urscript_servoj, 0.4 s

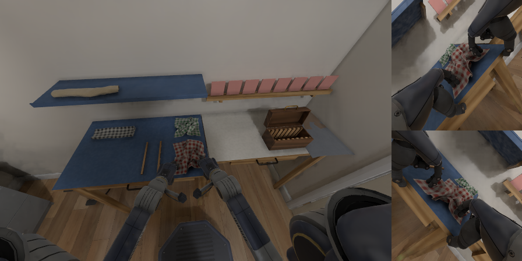R joints -6 -20 -15 116 -9 -46 1, 390 -77 806, 24 2 -97, 92 31 23, 57, tips 15 11 124, 24 82 125, 6 83 125, -10 40 66, -21 39 60. L joints -25 -21 -2 117 -12 -46 11, 381 76 807, 24 -3 -97, -92 31 -24, 50, tips 15 -16 124, 24 -81 126, 7 -80 125, -10 -40 66, -21 -39 60. Torso joints 584. Base. Head -6 49. Camera 108 -8 1443, 66 -7 -75, -10 -100 0
servoj([-0.1101, -0.3452, -0.2537, 2.0164, -0.1602, -0.8027, 0.0246]) # right
rq_move(104) # right
set_thumb([0.015, 0.011, 0.124]) # right
set_index([0.024, 0.082, 0.125]) # right
set_middle([0.006, 0.083, 0.125]) # right
set_ring([-0.010, 0.040, 0.066]) # right
set_little([-0.021, 0.039, 0.060]) # right
servoj([-0.4337, -0.3628, -0.0310, 2.0357, -0.2116, -0.8065, 0.1943]) # left
rq_move(123) # left
set_thumb([0.015, -0.016, 0.124]) # left
set_index([0.024, -0.081, 0.126]) # left
set_middle([0.007, -0.080, 0.125]) # left
set_ring([-0.010, -0.040, 0.066]) # left
set_little([-0.021, -0.039, 0.060]) # left
set_torso([0.584])
set_base([0.000, 0.000, 0.0000])
set_head([-0.0993, 0.8500])

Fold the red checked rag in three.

servoj([-0.0578, -0.4027, -0.3410, 2.0141, -0.3445, -0.7435, 0.2142]) # right
rq_move(169) # right
set_thumb([0.016, 0.028, 0.122]) # right
set_index([0.023, 0.074, 0.125]) # right
set_middle([0.006, 0.076, 0.124]) # right
set_ring([-0.010, 0.040, 0.061]) # right
set_little([-0.020, 0.040, 0.055]) # right
servoj([-0.3823, -0.4051, -0.0898, 2.0307, -0.3487, -0.7642, 0.3508]) # left
rq_move(142) # left
set_thumb([0.015, -0.019, 0.124]) # left
set_index([0.023, -0.078, 0.125]) # left
set_middle([0.007, -0.078, 0.125]) # left
set_ring([-0.010, -0.040, 0.065]) # left
set_little([-0.021, -0.039, 0.059]) # left
set_base([0.000, 0.000, 0.0001])
set_head([-0.1005, 0.8500])
